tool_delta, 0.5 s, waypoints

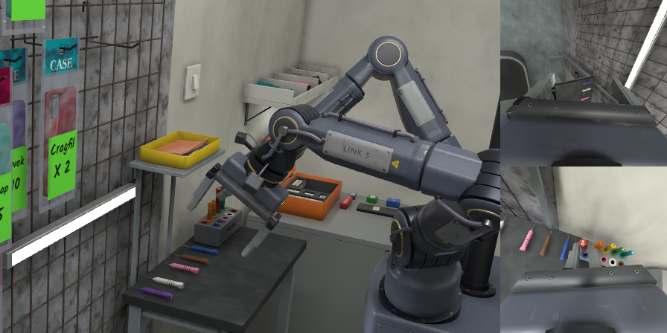R -15 557 1648, -67 71 23, 2 -29 96, 14. L -6 423 1077, -45 87 22, -82 -50 28, 110. Base. Camera 713, 3 28 96, 99 -10 0

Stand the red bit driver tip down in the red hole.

R509533538501498549497 L500500500500500500500 B500500500
